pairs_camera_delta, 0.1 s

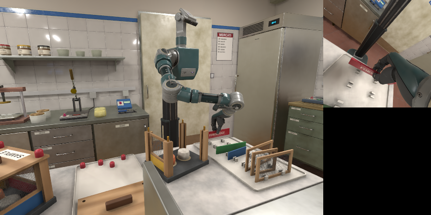R 315 135 964, 1 97 25, -33 -23 91, 1, tips 15 39 124, 24 54 126, 6 55 125, -9 41 59, -21 40 53. Base. Camera 406, -2 -98 -19

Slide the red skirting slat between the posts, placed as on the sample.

position x=+0 y=-6 z=-1 rotation rx=+0.1 ry=+0.0 rz=+0.1 grip=-1 thumb thumb_x=+2 thumb_y=+12 thumb_z=-4 index index_x=-2 index_y=-7 index_z=-3 middle middle_x=+0 middle_y=-4 middle_z=-2 ring ring_x=-1 ring_y=+1 ring_z=-2 little little_x=+0 little_y=+1 little_z=-1 | base forward=+0 left=+0 turn_left=+0.0
